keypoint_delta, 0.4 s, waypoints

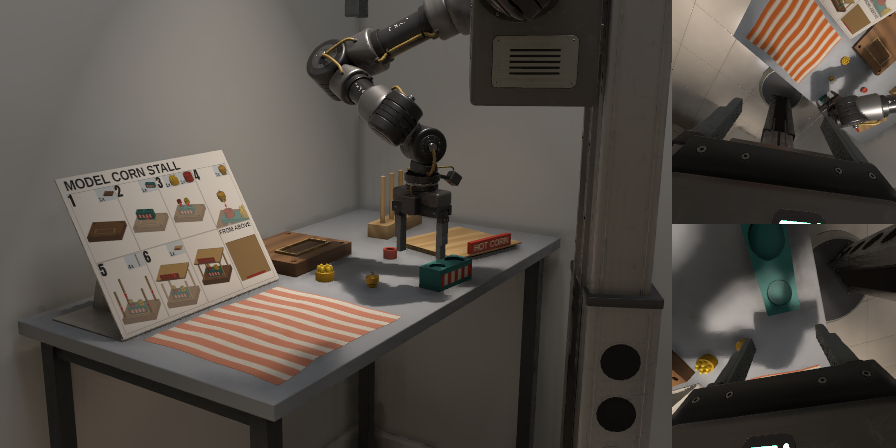R 166 428 1563, 0 100 0, 75 0 -66, 84. L 33 -26 1327, 0 100 0, 15 0 99, 110. Base. Camera 519, 0 23 97, 100 0 0

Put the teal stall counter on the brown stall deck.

R537514537 L501500501499500500499500500 B500500500
